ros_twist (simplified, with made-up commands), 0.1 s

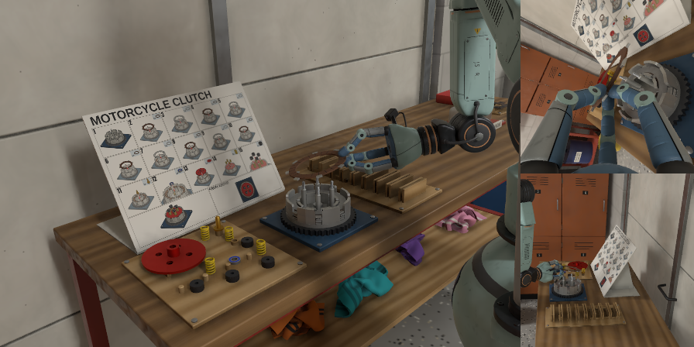R 390 -40 989, 69 70 -19, -12 -15 -98, 0, tips 0 -9 146, 6 5 146, -5 5 146. Base. Camera -214 694 1334, 72 -59 -37, -65 -75 -6

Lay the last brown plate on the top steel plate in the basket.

twist: {linear: {x: 0.004, y: 0.000, z: -0.010}, angular: {x: 0.00, y: 0.00, z: 0.00}}
gripper: {position: 0.005}
thumb: {thumb_x: 0.000, thumb_y: 0.000, thumb_z: 0.000}
index: {index_x: 0.000, index_y: 0.000, index_z: 0.000}
middle: {middle_x: 0.000, middle_y: 0.000, middle_z: 0.000}
cmd_vel: {linear: {x: 0.000, y: 0.000}, angular: {z: 0.00}}
